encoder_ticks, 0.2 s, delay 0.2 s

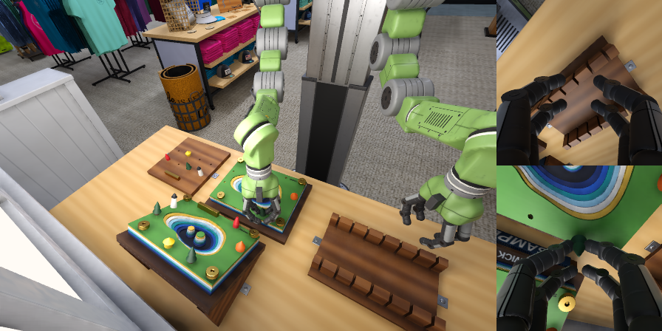R joints -24 25 26 55 142 117 45, 600 41 81, 15 9 -99, -49 87 0, 10, tips 19 -13 147, 18 13 147, -18 11 146, -18 -10 146. L joints 26 -6 64 56 116 153 -42, 475 390 131, 0 -1 -100, 67 74 -1, 34, tips 18 25 147, 18 -25 147, -18 -24 146, -18 24 146. Torso joints 769. Base. Camera 873 235 622, -55 -44 -71, -54 83 -10
1772,2327,2346,2671,3658,3384,2564,10,19,-13,147,18,13,147,-18,11,146,-18,-10,146,2347,1981,2777,2690,3369,3787,1565,34,18,25,147,18,-25,147,-18,-24,146,-18,24,146,769,0,0,2048

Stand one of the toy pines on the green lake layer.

1771,2330,2338,2668,3665,3372,2571,0,19,-11,146,18,11,145,-18,11,146,-18,-11,146,2347,1981,2777,2690,3369,3787,1565,33,19,25,146,18,-25,147,-18,-24,146,-18,24,146,769,0,0,2048
